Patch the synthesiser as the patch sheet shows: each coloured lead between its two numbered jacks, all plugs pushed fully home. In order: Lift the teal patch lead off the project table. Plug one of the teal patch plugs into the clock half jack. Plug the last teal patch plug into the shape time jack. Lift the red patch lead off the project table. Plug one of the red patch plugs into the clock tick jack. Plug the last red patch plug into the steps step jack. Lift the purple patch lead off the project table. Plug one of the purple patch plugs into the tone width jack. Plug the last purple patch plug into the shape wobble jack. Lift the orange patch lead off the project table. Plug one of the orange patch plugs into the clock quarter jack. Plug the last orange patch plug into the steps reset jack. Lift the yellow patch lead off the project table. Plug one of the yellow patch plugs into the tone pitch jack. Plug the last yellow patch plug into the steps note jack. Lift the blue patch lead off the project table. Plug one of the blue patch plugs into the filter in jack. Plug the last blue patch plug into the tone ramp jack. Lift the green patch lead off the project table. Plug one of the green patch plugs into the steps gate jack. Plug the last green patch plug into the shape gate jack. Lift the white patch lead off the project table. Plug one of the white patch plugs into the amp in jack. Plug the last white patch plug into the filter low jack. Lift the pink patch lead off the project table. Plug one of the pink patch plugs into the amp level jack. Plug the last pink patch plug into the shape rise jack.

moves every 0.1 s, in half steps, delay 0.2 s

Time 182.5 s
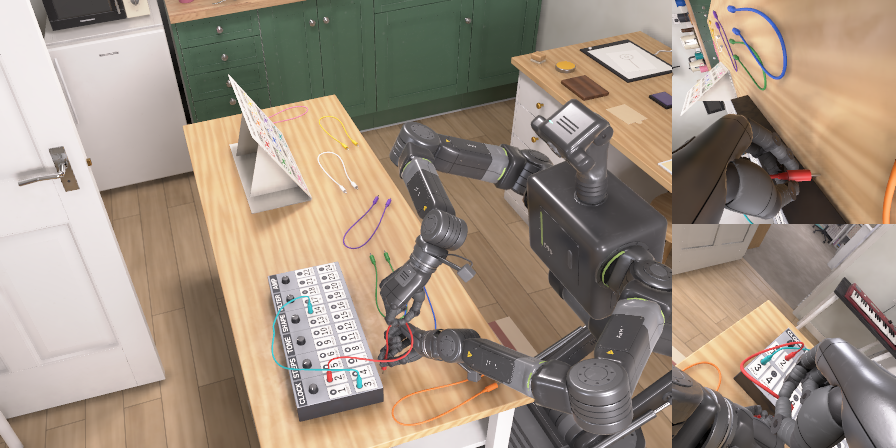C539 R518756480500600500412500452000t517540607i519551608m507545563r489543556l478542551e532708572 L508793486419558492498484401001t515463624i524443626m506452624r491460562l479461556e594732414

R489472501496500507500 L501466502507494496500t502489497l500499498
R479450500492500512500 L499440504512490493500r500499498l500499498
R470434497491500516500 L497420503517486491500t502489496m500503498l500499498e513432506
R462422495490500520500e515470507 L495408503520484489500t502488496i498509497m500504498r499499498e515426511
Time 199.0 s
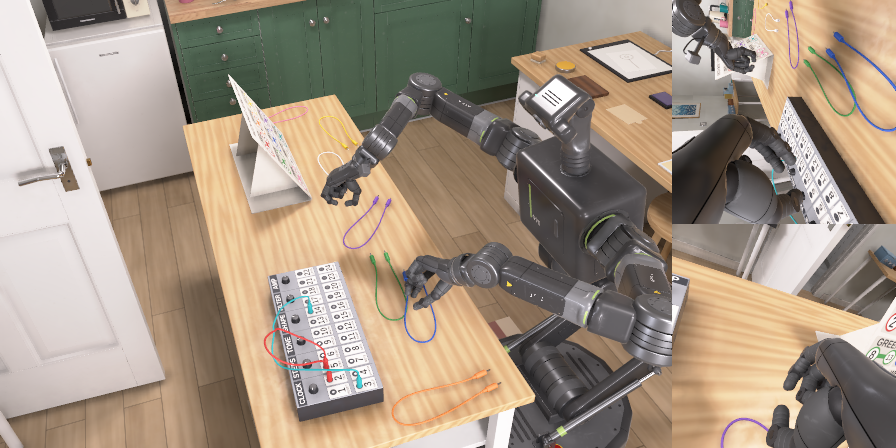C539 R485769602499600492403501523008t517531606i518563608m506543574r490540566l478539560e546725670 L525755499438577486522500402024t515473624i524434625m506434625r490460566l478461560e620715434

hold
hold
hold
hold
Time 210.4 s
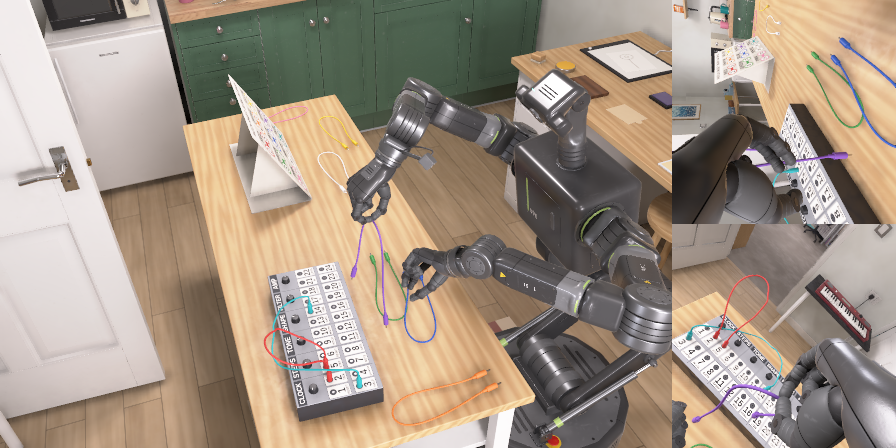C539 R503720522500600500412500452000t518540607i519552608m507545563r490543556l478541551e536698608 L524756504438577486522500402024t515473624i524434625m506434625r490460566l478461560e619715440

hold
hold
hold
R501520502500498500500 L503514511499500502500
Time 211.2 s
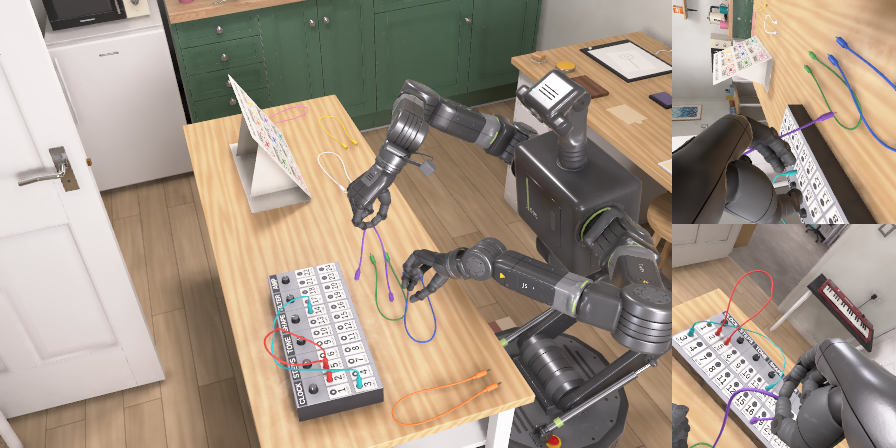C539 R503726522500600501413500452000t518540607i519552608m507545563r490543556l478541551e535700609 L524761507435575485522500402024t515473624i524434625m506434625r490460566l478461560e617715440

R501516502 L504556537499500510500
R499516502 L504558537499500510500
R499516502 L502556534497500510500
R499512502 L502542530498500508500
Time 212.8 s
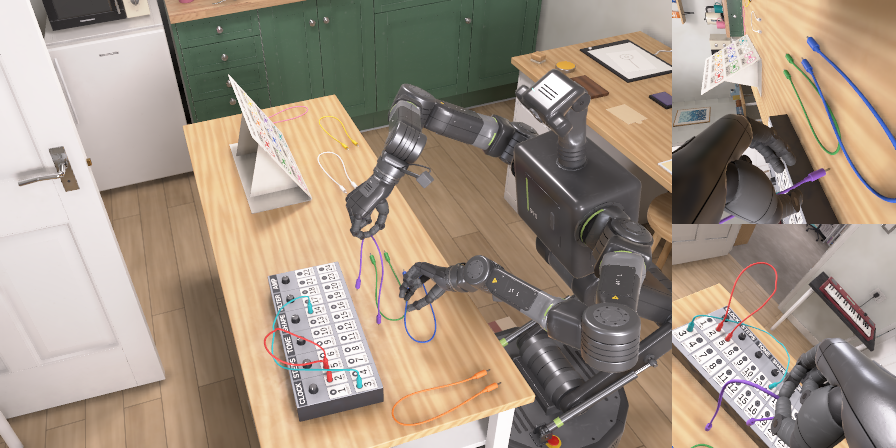C539 R502731521500600501412500452000t518540607i519552608m507545563r490543556l478541551e533703610 L524779518428567483523500403024t515473624i524434625m506434625r490460566l478461560e606728441

hold
hold
hold
hold
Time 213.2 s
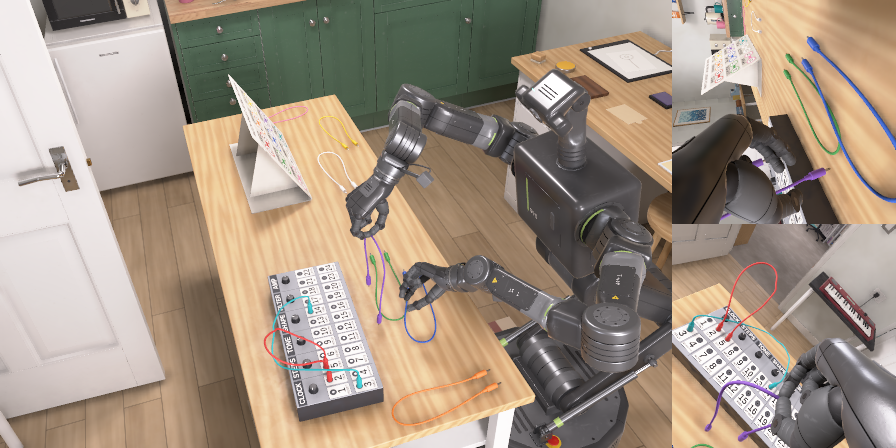C539 R502731521500600501413500452000t518540607i519552608m507545563r490543556l478541551e533703610 L524779518428567483523500403024t515473624i524434625m506434625r490460566l478461560e606728441

hold
hold
hold
hold
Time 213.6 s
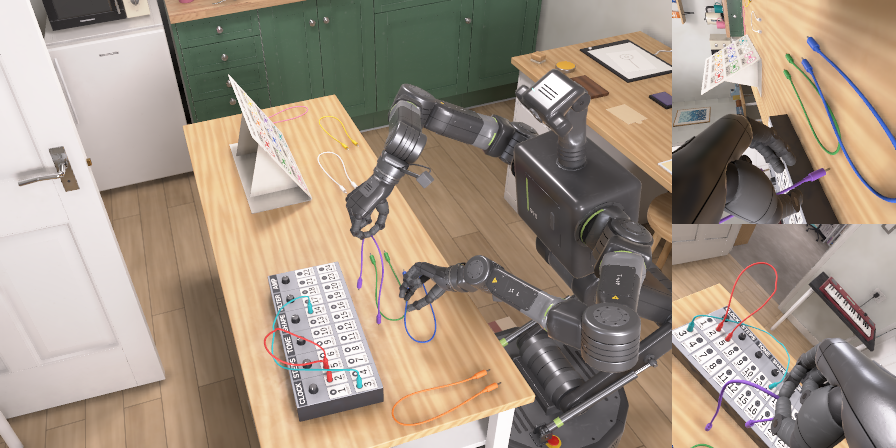C539 R502731521500600501413500452000t518540607i519552608m507545563r490543556l478541551e533703610 L524779518428567483523500403024t515473624i524434625m506434625r490460566l478461560e606728441

hold
hold
hold
hold
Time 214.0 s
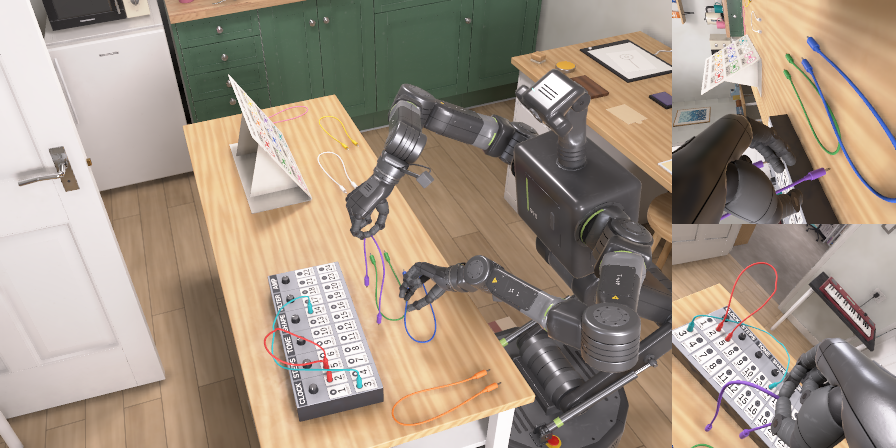C539 R502731521500600501413500452000t518540607i519552608m507545563r490543556l478541551e533703610 L524779518428567483523500403024t515473624i524434625m506434625r490460566l478461560e606728441

hold
hold
hold
hold
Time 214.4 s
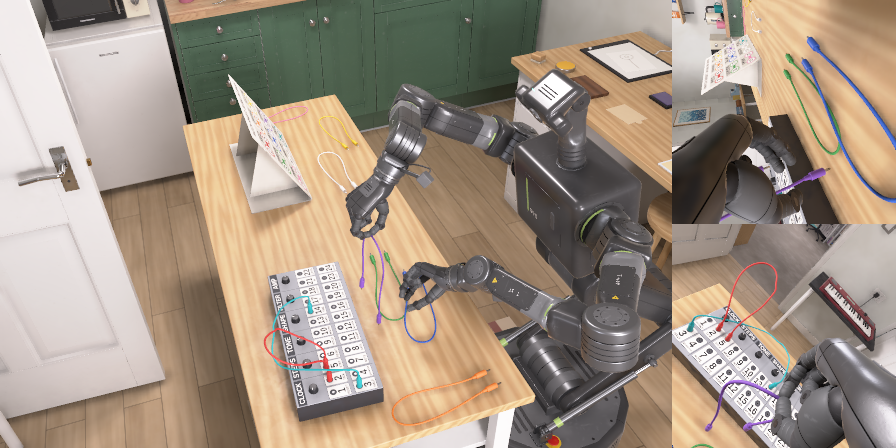C539 R502731521500600501413500452000t518540607i519552608m507545563r490543556l478541551e533703610 L524779518428567483523500403024t515473624i524434625m506434625r490460566l478461560e606728441

hold
hold
hold
hold
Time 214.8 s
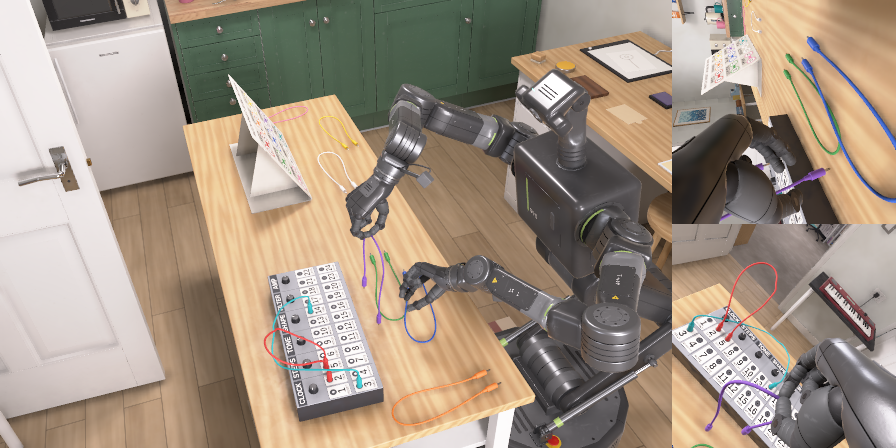C539 R502731521500600501412500452000t518540607i519552608m507545563r490543556l478541551e533703610 L524779518428567483523500403024t515473624i524434625m506434625r490460566l478461560e606728441

hold
hold
hold
hold
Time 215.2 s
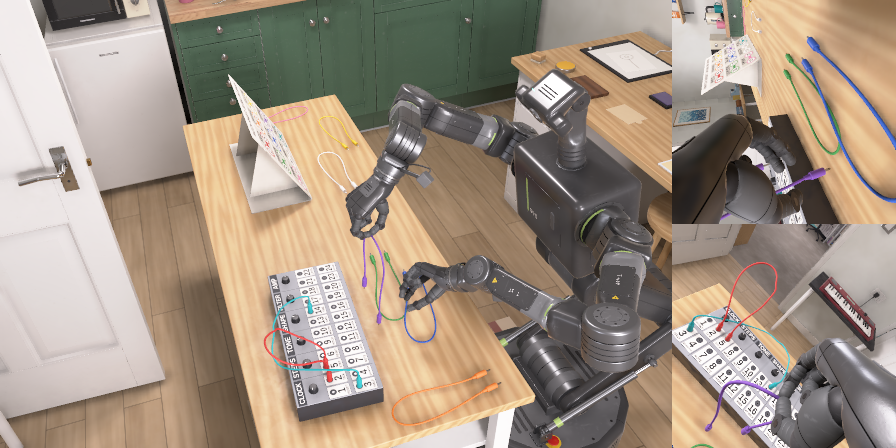C539 R502731521500600501412500452000t518540607i519552608m507545563r490543556l478541551e533703610 L524779518428567483523500403024t515473624i524434625m506434625r490460566l478461560e606728441

hold
hold
hold
hold
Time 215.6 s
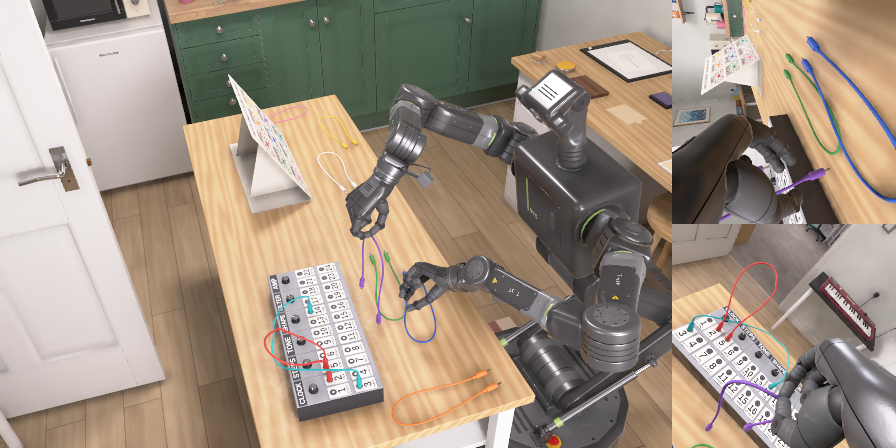C539 R502731521500600501412500452000t518540607i519552608m507545563r490543556l478541551e533703610 L524779518428567483523500403024t515473624i524434625m506434625r490460566l478461560e606728441

hold
hold
hold
hold
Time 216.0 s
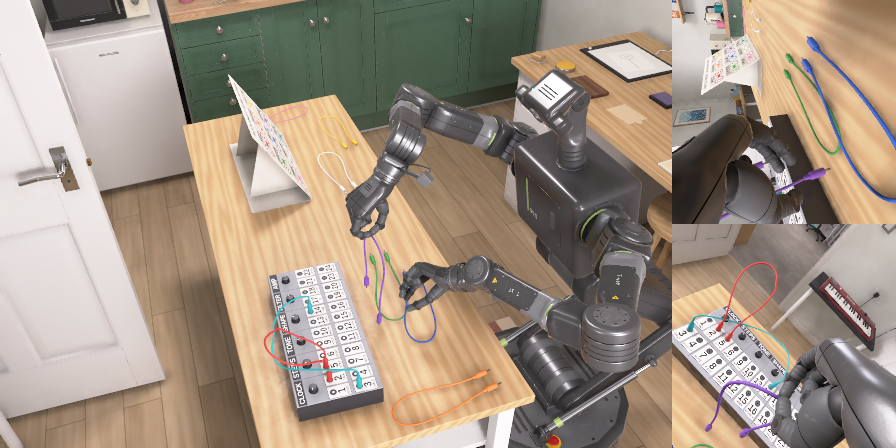C539 R502731521500600501412500452000t518540607i519552608m507545563r490543556l478541551e533703610 L524779518428567483523500403024t515473624i524434625m506434625r490460566l478461560e606728441

hold
hold
hold
L488512505503500503500
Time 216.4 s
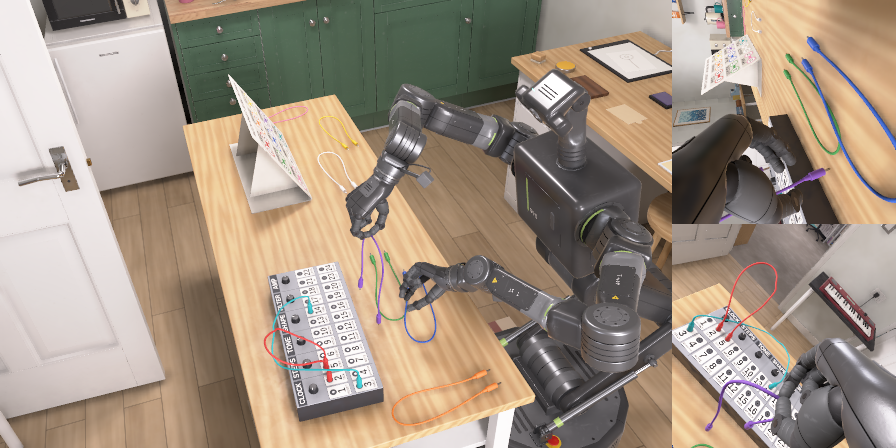C539 R502731521500600501412500452000t518540607i519552608m507545563r490543556l478541551e533703610 L524779518428567483523500403024t515473624i524434625m506434625r490460566l478461560e606728441

L474524509509500505500
L461538511513500506500
L453542511514500508500
L453542509514498508500
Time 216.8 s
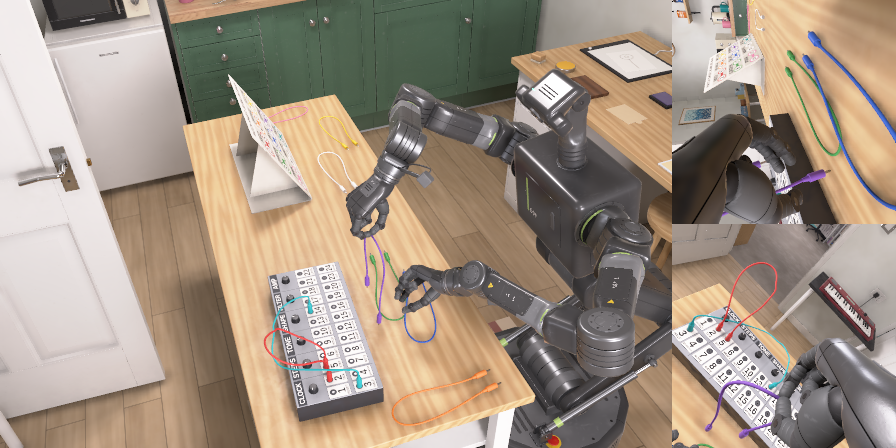C539 R502731521500600501412500452000t518540607i519552608m507545563r490543556l478541551e533703610 L520782519427566485523504403024t515473624i524434625m506434625r490460566l478461560e605731441

L462534508510500507500
L470526504
R503500503 L475522501501500502500
L483516501
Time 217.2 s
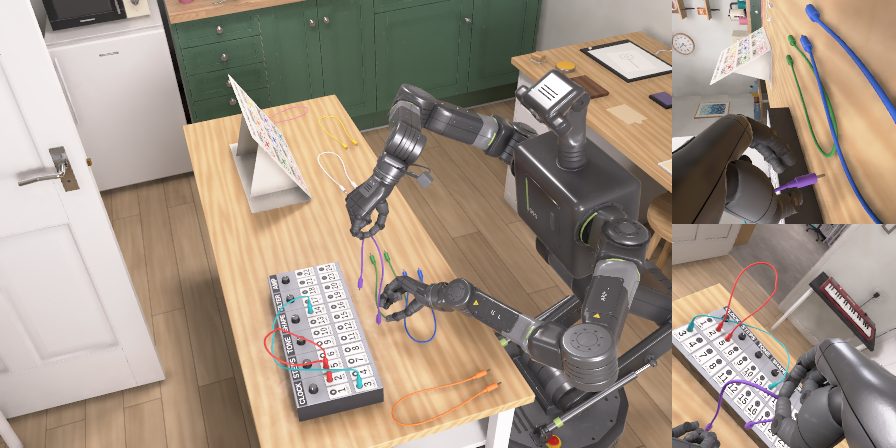C539 R502731521500600501413500452000t518540607i519552608m507545563r490543556l478541551e533703610 L511790520423564491523513404024t515473624i524434625m506434625r490460566l478461560e600743442

L489512501
L496506501
L499504502
hold
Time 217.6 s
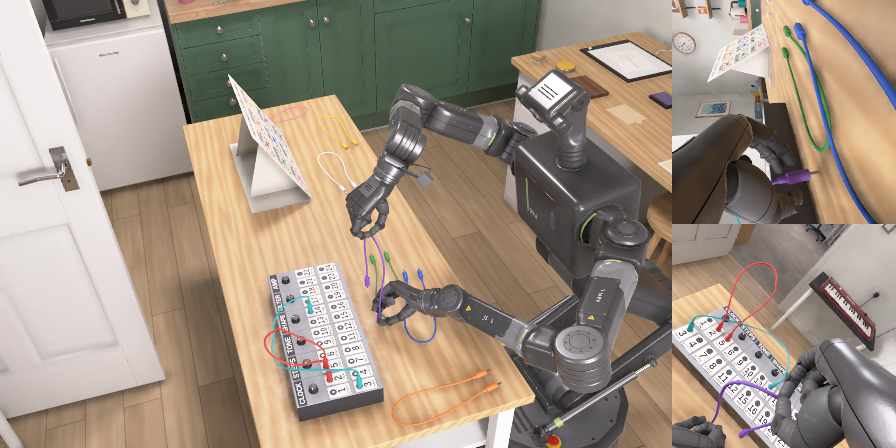C539 R502731521500600501412500452000t518540607i519552608m507545563r490543556l478541551e533703610 L507793520423563491523514404024t515473624i524434625m506434625r490460566l478461560e598746444

hold
hold
hold
hold
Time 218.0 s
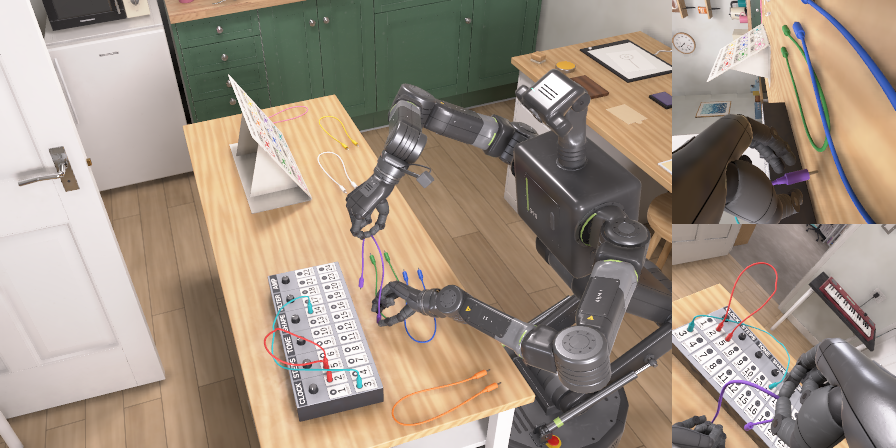C539 R502731521500600501412500452000t518540607i519552608m507545563r490543556l478541551e533703610 L507793520423563491523514404024t515473624i524434625m506434625r490460566l478461560e598746444

hold
hold
hold
hold
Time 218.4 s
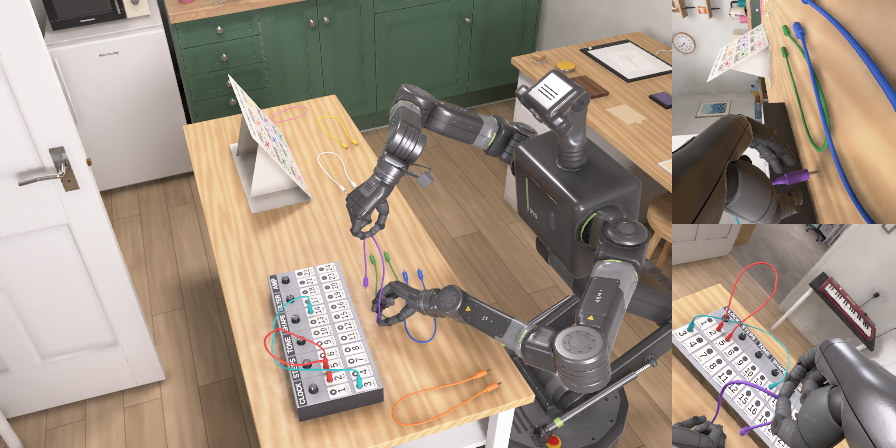C539 R502731521500600501412500452000t518540607i519552608m507545563r490543556l478541551e533703610 L507793520423563491523514404024t515473624i524434625m506434625r490460566l478461560e598746444

hold
hold
hold
hold
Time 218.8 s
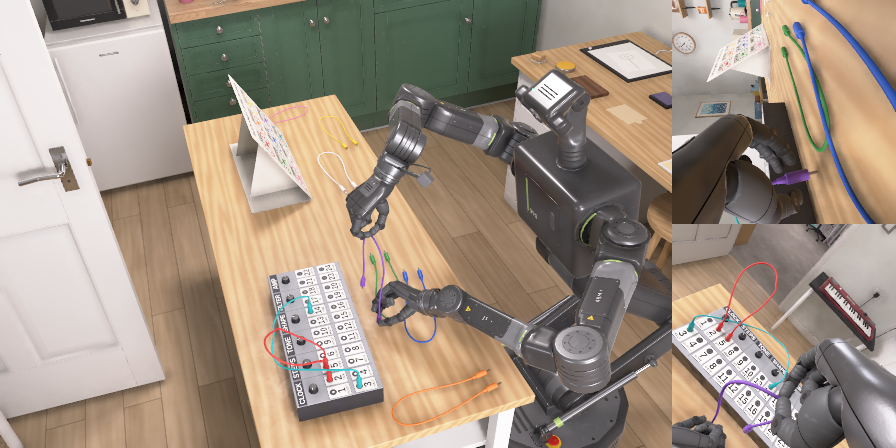C539 R502731521500600501413500452000t518540607i519552608m507545563r490543556l478541551e533703610 L507793520423563491523514404024t515473624i524434625m506434625r490460566l478461560e598746444

hold
hold
hold
hold
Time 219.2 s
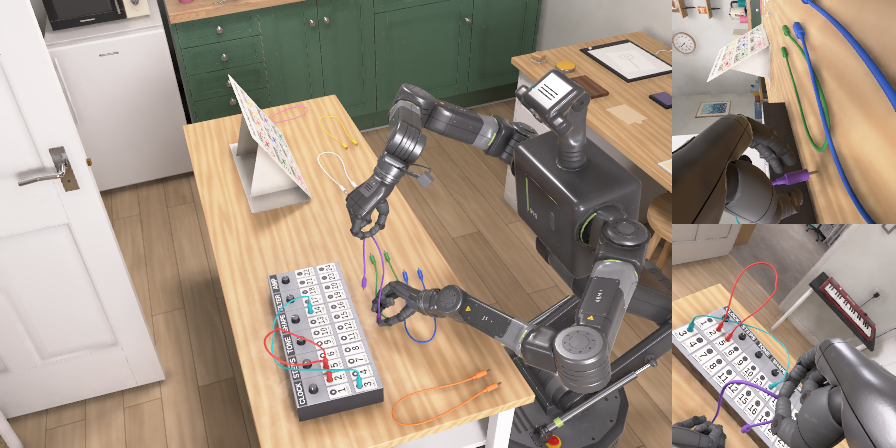C539 R502731521500600501413500452000t518540607i519552608m507545563r490543556l478541551e533703610 L507793520423563491523514404024t515473624i524434625m506434625r490460566l478461560e598746444

hold
Li500501500m500501500
Lt500496500i500505500m500505500
hold
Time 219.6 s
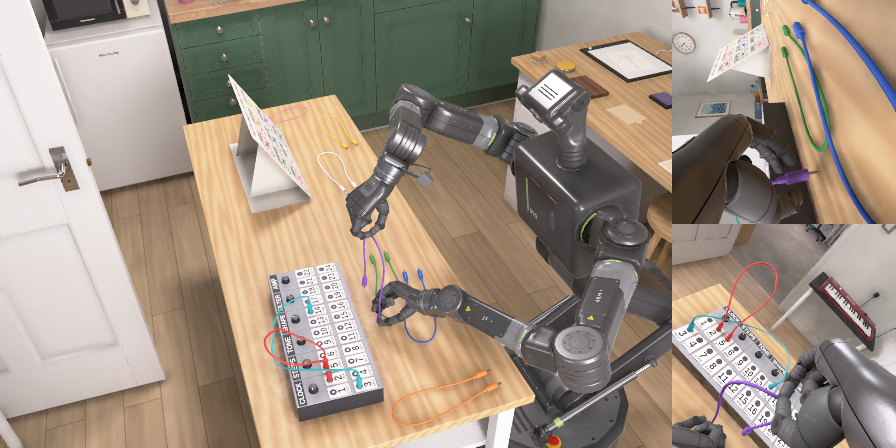C539 R502731521500600501412500452000t518540607i519552608m507545563r490543556l478541551e533703610 L507793520423563491523514404024t515473624i524434625m506434625r490460566l478461560e598746444

Li500505500m500505500
Lt500497500i500505500m500505500
Lt500497500i500505500m500505500
Lt500497500i500505500m500505500
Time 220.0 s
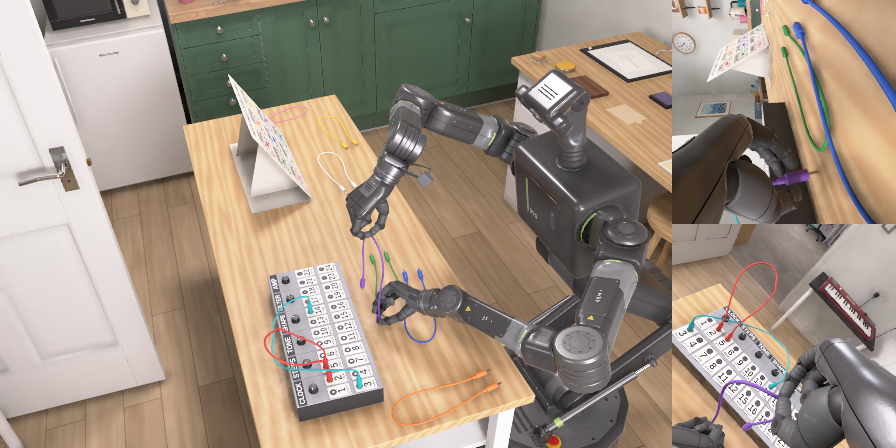C539 R502731521500600501412500452000t518540607i519552608m507545563r490543556l478541551e533703610 L507793520423563491523514404015t515469624i524439625m506439625r490460566l478461560e598746444

Lt500496500i499505500m500506500
Lt500496500m500505500
Lt500499500i499502500m500501500
Lt501493498i499503498m500502498r500500499l501500499
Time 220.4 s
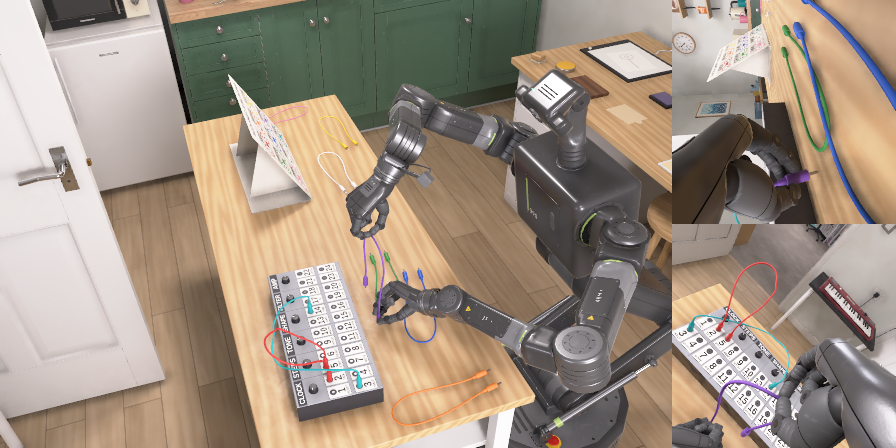C539 R502731521500600501412500452000t518540607i519552608m507545563r490543556l478541551e533703610 L507793520423563491523514404008t515467624i524444626m506445626r490460566l478461560e598746444

Lt501488496i499506498m499505497r500500497l501500497
Lt502485495i499507497m499506496
Lr500500497
Lt501487496i498508497m500507497r500500497l501500497
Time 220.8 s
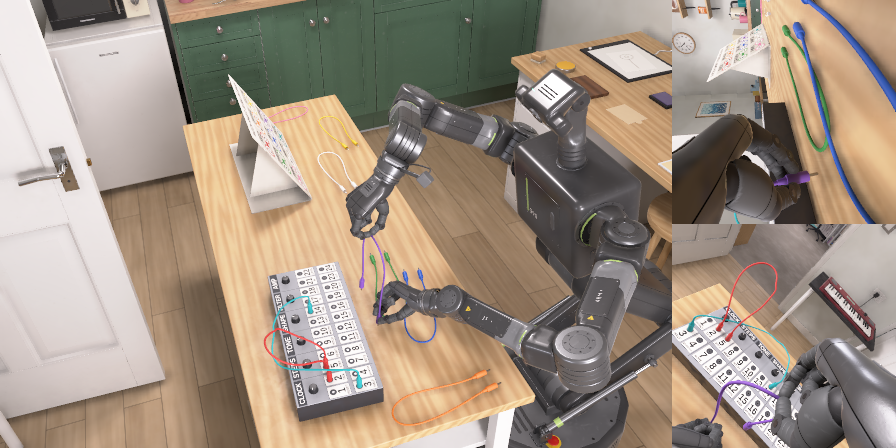C539 R502731521500600501412500452000t518540607i519552608m507545563r490543556l478541551e533703610 L507793520423563491523514404006t515466624i524445626m506445625r490460564l479461558e598746444

hold
Lt501487496r500500497
Lt501491497i499506498m500505498r500499497l500500498
Ll500500498
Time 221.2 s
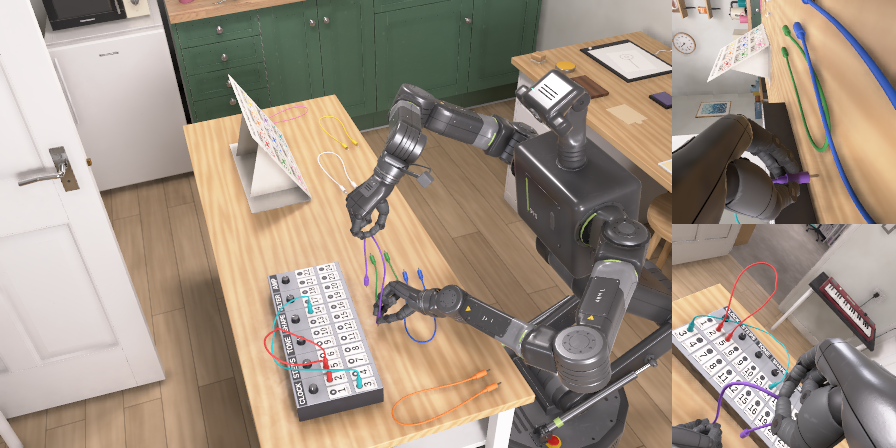C539 R502731521500600501412500452000t518540607i519552608m507545563r490543556l478541551e533703610 L507793520423563491523514404004t515465624i524445626m506447625r490460561l479461555e598746444

Lr500499497l500500498
Lt501490497l500499498
hold
R501498502498500501500 L501498502t501488497i498507498r500499499
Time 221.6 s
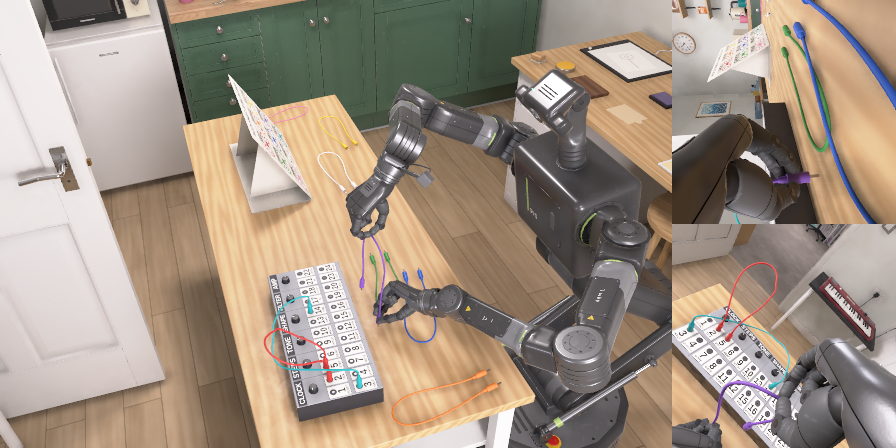C539 R502731521500600501412500452000t518540607i519552608m507545563r490543556l478541551e533703610 L507793520423563491523514404004t515465624i524445626m507446625r490459558l479461553e598746444

R499482504495500509500e508486509 L500482500499500498500t501487496i498508497m499506497l500499499e496464501
R495464503490500518500e510478515 L501460496t501489496i498507497r499498499e498438501
R491448503486500527500 L502438494499500496500t501489497i498507498m499506498l500499499e501416502
R485444500482500532500 L502434492500500494500t501490497e504406507
